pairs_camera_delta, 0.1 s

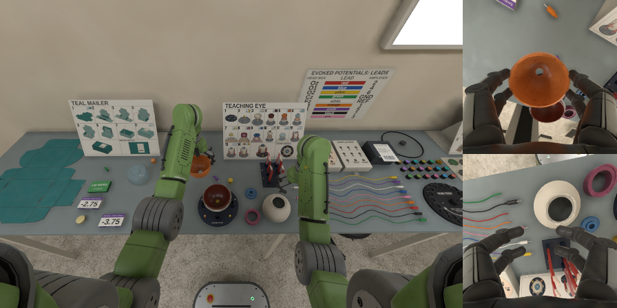R 249 146 745, 0 64 77, -99 -10 8, 47, tips 18 -31 136, 18 32 135, -18 32 135, -18 -32 135. L -139 40 773, 0 63 78, 92 -30 24, 92, tips 19 53 147, 18 -55 147, -18 -55 147, -18 53 147. Base. Head 0 50. Camera 791, 0 -64 -77

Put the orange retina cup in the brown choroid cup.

R: position x=+0 y=+0 z=+0 rotation rx=+0.0 ry=+0.1 rz=-0.1 grip=-1 thumb thumb_x=+0 thumb_y=+0 thumb_z=-5 index index_x=+0 index_y=-2 index_z=-5 middle middle_x=+0 middle_y=-3 middle_z=-5 ring ring_x=+0 ring_y=+3 ring_z=-5 | L: position x=+26 y=+15 z=-40 rotation rx=-0.9 ry=+0.0 rz=+0.0 grip=-15 thumb thumb_x=+0 thumb_y=-8 thumb_z=+0 index index_x=+0 index_y=+14 index_z=+1 middle middle_x=+0 middle_y=+13 middle_z=+1 ring ring_x=+0 ring_y=-15 ring_z=+1 | base forward=+0 left=+0 turn_left=+0.0 | head pan=-0.1 tilt=+0.0
